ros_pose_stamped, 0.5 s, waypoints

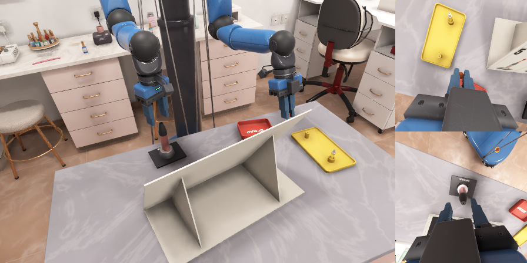R 517 75 167, 0 -2 -100, -85 52 -1, 46. L 403 478 117, 26 18 -95, 59 -81 1, 11. Base. Camera 1146 339 630, -76 -17 -62, -16 98 -7
right_pose: {position: {x: 0.5166, y: 0.0752, z: 0.1675}, orientation: {x: 0.490, y: -0.872, z: 0.007, w: 0.005}}
right_gripper: {position: 0.0458}
left_pose: {position: {x: 0.4035, y: 0.4777, z: 0.1169}, orientation: {x: -0.939, y: -0.305, z: -0.154, w: 0.044}}
left_gripper: {position: 0.0113}
base: {forward: 0.0000, left: 0.0000, turn_left: 0.000}

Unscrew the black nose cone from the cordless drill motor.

right_pose: {position: {x: 0.5149, y: 0.0803, z: 0.1622}, orientation: {x: 0.431, y: -0.902, z: 0.002, w: -0.001}}
left_pose: {position: {x: 0.3843, y: 0.5520, z: 0.0989}, orientation: {x: -0.902, y: -0.406, z: -0.137, w: 0.059}}
left_gripper: {position: 0.0000}
